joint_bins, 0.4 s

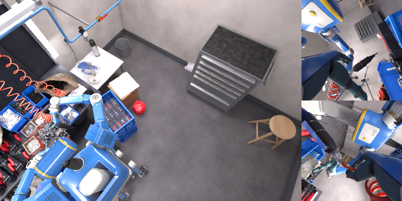R joints 62 51 -52 88 -29 77 22, 516 -9 293, 14 94 -32, -99 15 0, 0, tips 14 43 124, 22 48 125, 5 47 126. L joints 38 67 -64 107 7 44 -15, 494 66 171, 62 -77 -14, 70 63 -34, 96, tips 15 12 123, 21 -106 124, 4 -106 126. Torso joints 560. Base. Camera -360 -236 1559, 25 -33 -91, -81 -59 -1

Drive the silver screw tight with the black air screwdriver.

140 123 129 126 130 124 139 0 128 128 128 128 128 128 128 128 128 135 118 126 111 117 161 124 255 128 128 128 128 128 128 128 128 128 128 128 128 128
